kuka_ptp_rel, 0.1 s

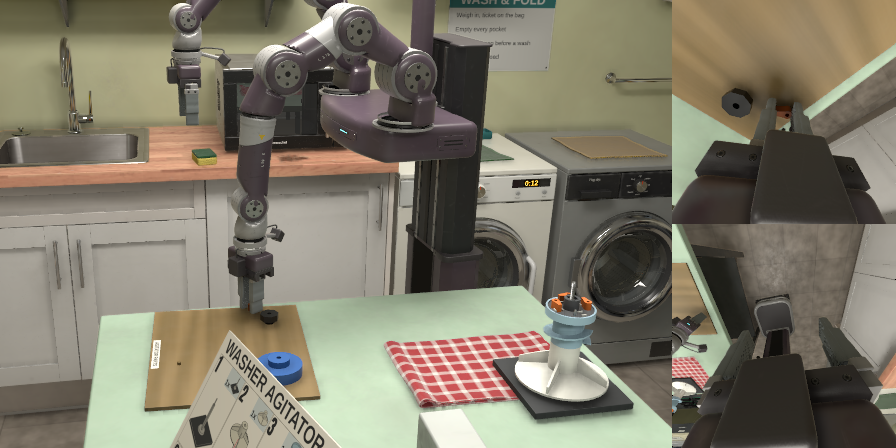R joints -3 23 14 99 0 43 3, 459 -167 356, 0 0 -100, 0 -100 0, 94. L joints 4 54 51 68 0 7 22, 400 211 28, 0 0 -100, 43 -90 0, 23. Torso joints 936. Base. Camera 734 1714 761, -31 -89 -34, -95 32 2

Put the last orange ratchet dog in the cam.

R: PTP_REL {A1 0.00, A2 -0.06, A3 0.02, A4 0.07, A5 0.00, A6 -0.04, A7 0.00}
L: PTP_REL {A1 0.13, A2 -3.31, A3 0.52, A4 2.52, A5 0.05, A6 0.30, A7 0.81}
L: GRIP(0.3)
